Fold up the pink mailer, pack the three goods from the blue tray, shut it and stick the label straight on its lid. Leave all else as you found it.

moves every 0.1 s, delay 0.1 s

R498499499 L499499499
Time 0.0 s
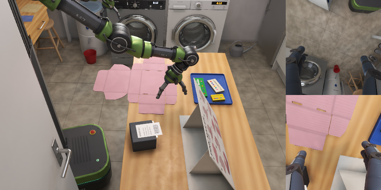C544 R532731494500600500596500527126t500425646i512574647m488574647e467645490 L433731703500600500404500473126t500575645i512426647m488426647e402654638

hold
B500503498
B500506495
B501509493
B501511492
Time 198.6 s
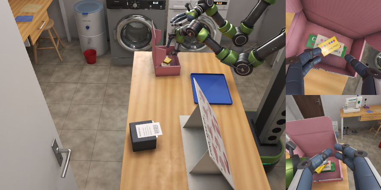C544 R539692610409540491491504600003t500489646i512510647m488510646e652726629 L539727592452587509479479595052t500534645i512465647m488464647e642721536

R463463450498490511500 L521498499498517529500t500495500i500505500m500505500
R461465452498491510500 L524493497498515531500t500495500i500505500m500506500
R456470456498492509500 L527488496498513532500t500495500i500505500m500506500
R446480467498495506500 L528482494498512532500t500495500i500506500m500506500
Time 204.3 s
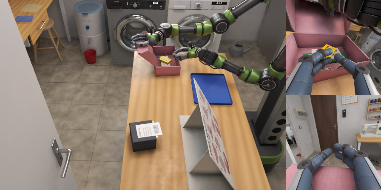C544 R480709584403500475475499597004t500489646i512510647m488511647e615698622 L546735589410532528526489596004t500511645i512490647m488490647e670732522

hold
hold
R511494500
R519485501499500499500
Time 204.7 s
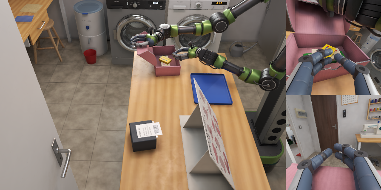C544 R480709584403500475475499597004t500489646i512510647m488510646e616699622 L546735589410532528526489596004t500511645i512490647m488490647e670732522

R525479501499499497500
R527479502499498495500
R526484502498495490500
R525491502499492485500
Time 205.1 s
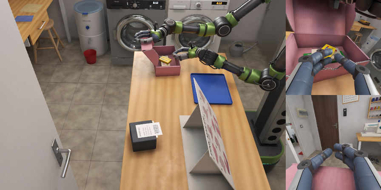C544 R489702585404506473473501596004t500489646i512510647m488510646e623707623 L546735589410532528526489596004t500511645i512490647m488490647e670732522

R524495502499490482500
R524498503499489481500
R528498503499491484500
R531498504499494489500
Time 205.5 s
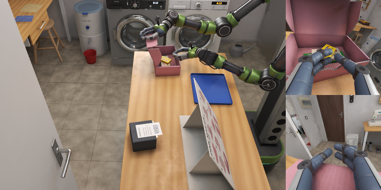C544 R497700585411525462462508592003t500489646i512510647m488509646e624707625 L546735589410532528526489596004t500511645i512490647m488490647e670732522

R535499504499497493500
R536500504m500501501
R537503504499500497500
R537506504499500496500
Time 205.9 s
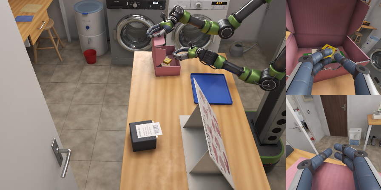C544 R508699586414531460461510591003t500489646i512510647m488509647e631713626 L546735589410532528526489596004t500511645i512490647m488490647e670732522

R536509504499500495500
R536512504499500495500m500503501
R535514504499500495500
R532515503499499495500
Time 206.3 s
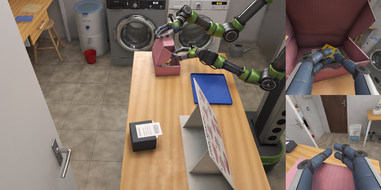C544 R521702587415536460462512592003t500489646i512510647m488509647e640719626 L546735589410532528526489596004t500511645i512490647m488490647e670732522

R522511502m500503500
R512506501m500503500
Rm500503500
hold
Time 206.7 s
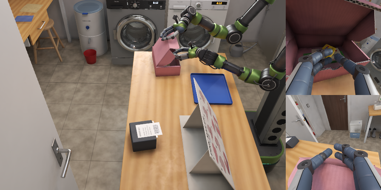C544 R526704587417538459462514591004t500489646i512510647m488510647e644722627 L546735589410532528526489596004t500511645i512490647m488490647e670732522

hold
R508506500500500498500
R514512499500501496500
R520517499
R521519500500500498500 L503502500
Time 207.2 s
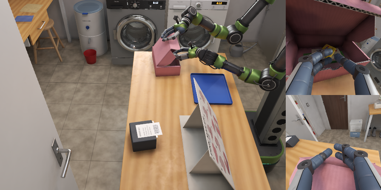C544 R529706587418540460462515592004t500489646i512510647m488511647e647724627 L546735589410532528526489596004t500511645i512490647m488490647e670732522

R518518500 L510497499501502501500
R515515501 L521493498502504503500
R510510500m500499500 L536492496503507506500
L546492494503509508500
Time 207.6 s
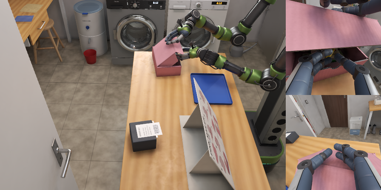C544 R535712587418541460463515592005t500489646i512510647m488512647e653726627 L550733589410531531529488595004t500511645i512490647m488490647e675732520

L544486496503511509500
Rm500499500 L533476499503511509500
L518463503502511509500
Rm500498500 L505455505502511509500
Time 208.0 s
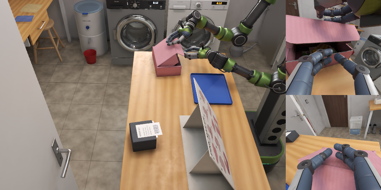C544 R535713587418541460462515591004t500489646i512510647m488511647e654726627 L564728588412520543542489590004t500511645i512490647m488490647e684733516

L487458506502509508500
Rm500498499 L474469506501507506500
L471487504501504504500
L475501503
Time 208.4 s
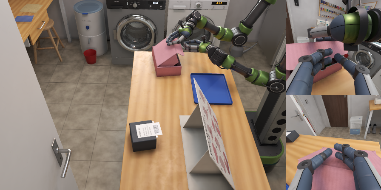C544 R535713587418541460462515591004t500489646i512510647m488510647e654726627 L559715591416512552552491585004t500511645i512490647m488490647e674732520

L483510501500501502500
R501500500500500498500 L489513501
R499500501500500492500 L492514501500500502500
R496500503501500485500 L493514501500500502500
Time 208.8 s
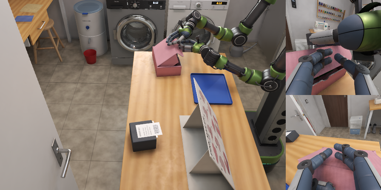C544 R535713587419543460462515591003t500489646i512510647m488510646e653726627 L553717591416510554553492584003t500511645i512490647m488491646e671732521

R495500505501500480500 L495510501
R494500505502500478500
R493501504502500478500m500501500
R490504503502500480500 Lm500498501
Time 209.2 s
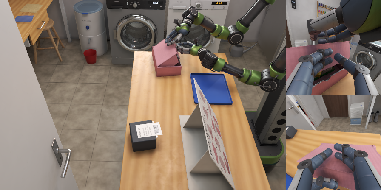C544 R534714589431560460467522592003t500489646i512510647m488510646e643721627 L551721592416509553553493584003t500511645i512490647m488491646e670732521

R486508501501500482500 Lm500497501
R483511500501500484500
R482512499501500485500 Lm500497501
R481513498502500487500 L500500500
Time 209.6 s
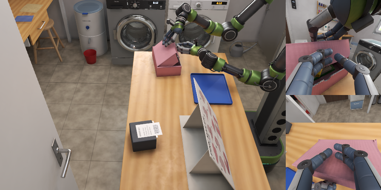C544 R529717589446574461472528592004t500489646i512510647m488510646e632714627 L551721592416509553553493584003t500511645i512490647m488491646e670732521

R481513498501500488500 Lm500496501
R482513498501500489500
R488509499
hold
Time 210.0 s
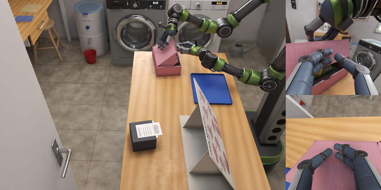C544 R522722589458582462476531592004t500489646i512510647m488510646e624707627 L551721592416509553553493584003t500511645i512490647m488490646e670732521

hold
Lm500497502
hold
hold
